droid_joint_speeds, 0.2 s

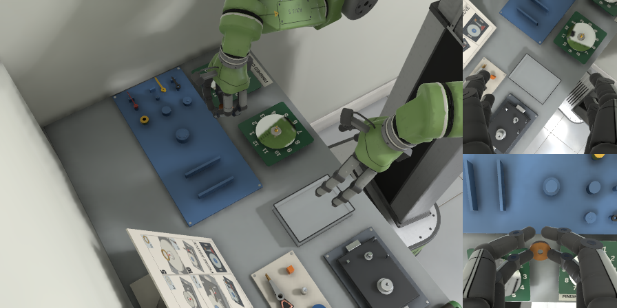R joints -12 -17 42 88 136 125 -132, 476 -115 92, 21 4 -98, 17 -99 -1, 6, tips 18 -13 144, 18 10 143, -18 18 145, -18 -17 145. L joints 11 -38 43 129 130 162 155, 346 164 212, 31 -28 -91, -71 -70 -2, 126, tips 18 74 147, 18 -74 147, -18 -74 147, -18 74 147. Torso joints 784. Base. Camera 718 499 1054, -20 -45 -87, -92 39 1

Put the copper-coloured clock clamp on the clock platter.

[-0.53, -0.22, 0.25, -0.04, -0.49, 0.65, 0.13, 0.95, 0.000, 0.000, 0.000, 0.000, 0.000, 0.000, 0.000, 0.000, 0.000, 0.000, 0.000, 0.000, 0.00, 0.00, 0.00, 0.00, 0.00, 0.00, 0.00, 0.00, 0.000, 0.000, 0.000, 0.000, 0.000, 0.000, 0.000, 0.000, 0.000, 0.000, 0.000, 0.000, 0.000, 0.000, 0.000, 0.00]
